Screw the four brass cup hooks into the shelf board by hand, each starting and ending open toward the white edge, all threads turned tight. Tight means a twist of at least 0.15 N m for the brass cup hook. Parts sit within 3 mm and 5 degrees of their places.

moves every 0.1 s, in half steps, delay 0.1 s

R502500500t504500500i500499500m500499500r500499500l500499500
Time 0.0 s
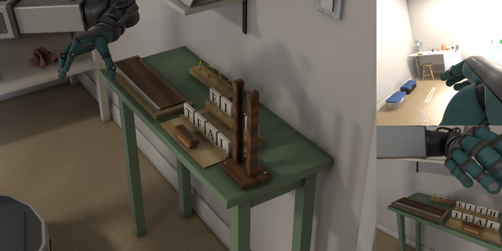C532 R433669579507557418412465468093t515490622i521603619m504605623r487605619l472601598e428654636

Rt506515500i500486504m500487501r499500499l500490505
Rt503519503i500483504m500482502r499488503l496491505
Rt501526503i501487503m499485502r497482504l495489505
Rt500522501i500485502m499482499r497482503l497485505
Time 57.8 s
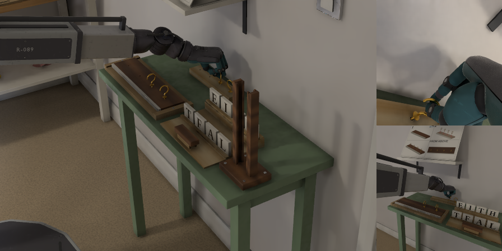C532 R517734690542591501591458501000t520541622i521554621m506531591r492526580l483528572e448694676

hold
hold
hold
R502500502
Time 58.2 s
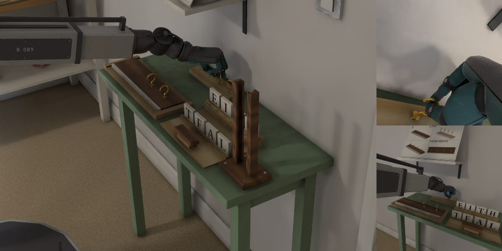C532 R517734690542591501591458501000t520541622i521554621m506531591r492526580l483528572e448695676

R500502504
R499502508
R499504508
R501506506
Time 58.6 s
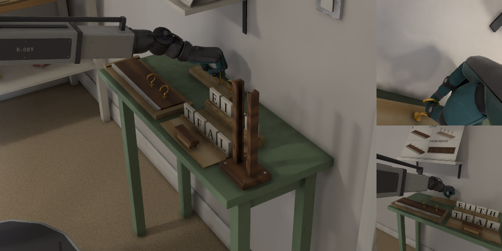C532 R516735692542591501591458501000t520541622i521554621m506531591r492526580l483528572e448695677

R500508504
R500506502
R502506500
hold
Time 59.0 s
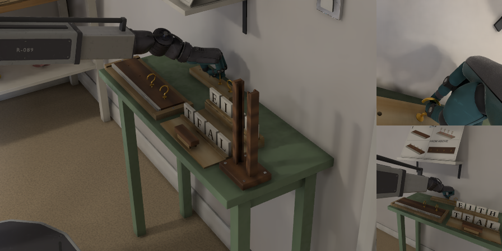C532 R516736693542591501591458501000t520541622i521554621m506531591r492526580l483528572e448696678

hold
hold
R502502498
R501502496
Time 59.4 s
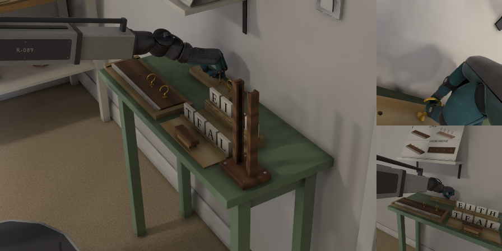C532 R516736692542591501591458501000t520541622i521554621m506531591r492526580l483528572e448697678

R501502492
R503500490
hold
R502498498
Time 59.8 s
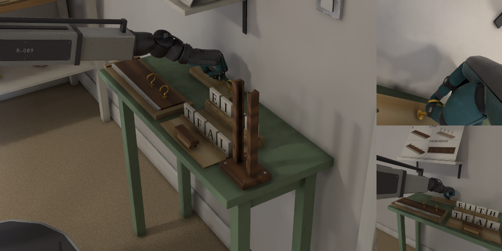C532 R517737691542591501591458502000t520541622i521554621m506531591r492526580l483528572e448697676

R500494498
R500490498
R502486498
R502484500
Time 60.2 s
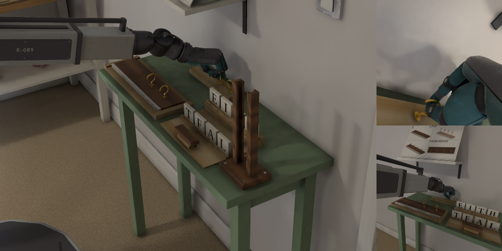C532 R517735691542591501591458501000t520541622i521554621m506531591r492526580l483528572e448695676

R502482500
R502484498
R502490498
hold
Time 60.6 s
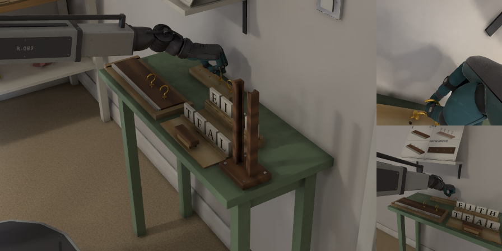C532 R517731691542591501591458501000t520541622i521554621m506531591r492526580l483528572e448692676

hold
hold
hold
hold
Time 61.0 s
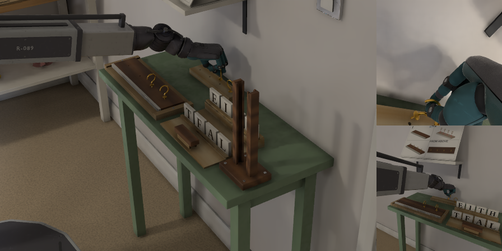C532 R517731691542591501591458501000t520541622i521554621m506531591r492526580l483528572e448692676

hold
hold
hold
hold
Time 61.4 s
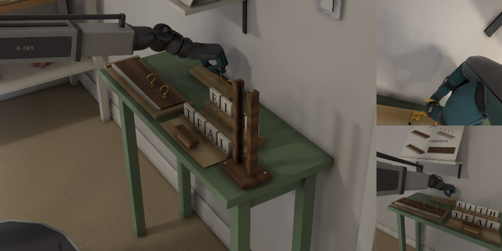C532 R517731691542591501591458501000t520541622i521554621m506531591r492526580l483528572e448692676

hold
hold
hold
hold
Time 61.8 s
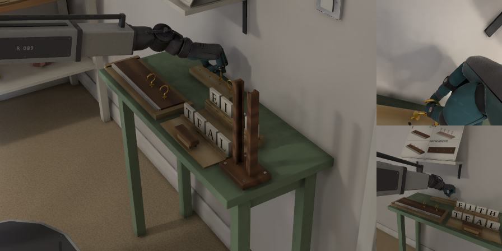C532 R517731691542591501591458501000t520541622i521554621m506531591r492526580l483528572e448692676

hold
R498500498
R494500497
R492500497
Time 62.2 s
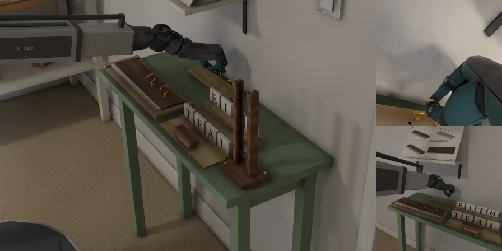C532 R516731691542591501591458501000t520541622i521554621m506531591r492526580l483528572e448692676

R494500497
hold
R500500498
hold
